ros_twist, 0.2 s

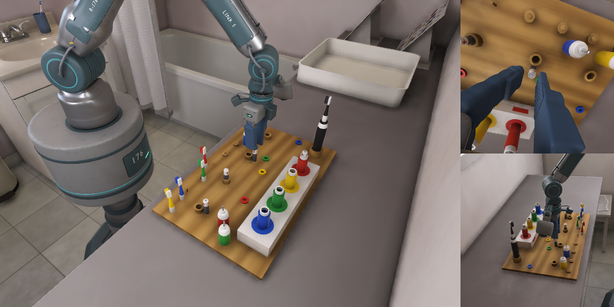R 557 69 85, 0 0 -100, 30 95 0, 24. Camera 666 -603 616, -21 73 -65, 96 28 0

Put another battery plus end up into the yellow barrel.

twist: {linear: {x: -0.002, y: 0.006, z: -0.053}, angular: {x: 0.00, y: 0.00, z: 0.00}}
gripper: {position: 0.024}
